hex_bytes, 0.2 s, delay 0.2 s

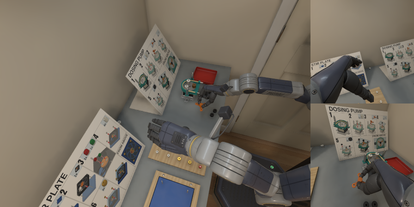R 160 749 531, -44 86 -27, -52 0 86, 4, tips 16 32 124, 17 58 125, 7 45 62, -10 43 56, -22 41 51. L 1 528 282, -10 83 55, 92 29 -27, 96, tips 15 12 123, 21 -106 124, 4 -106 125, -13 -107 122, -28 -104 102. Base. Camera 1635, -8 81 59, 100 9 0

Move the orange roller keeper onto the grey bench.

76F7E990987280E721FFF800800800800800800800800800800800800800800800800800800800800800000800800800800800800800800800800800800800800800800800800
